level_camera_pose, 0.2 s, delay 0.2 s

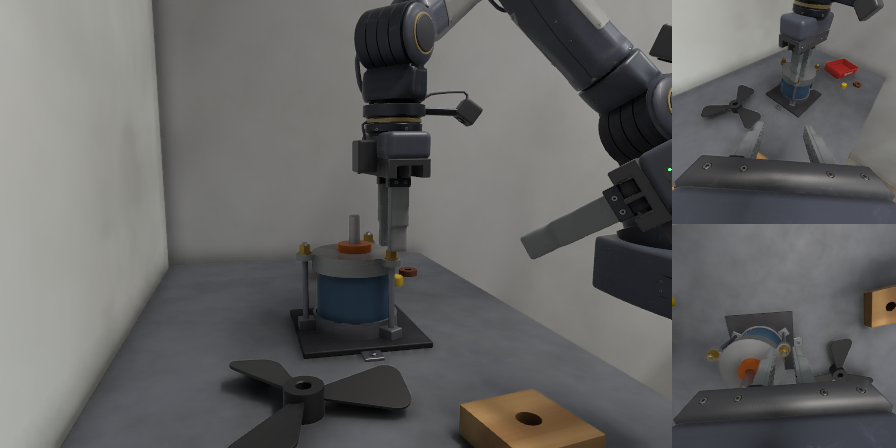R 65 105 565, 0 100 0, 20 0 -98, 23. L 187 78 420, -64 53 55, 65 0 76, 56. Base. Camera 235, 0 15 99, 100 1 0
R516526391500600500520500402023 L547520355436553555565500576056 B500500500

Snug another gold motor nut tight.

R516528391500600500520500402023
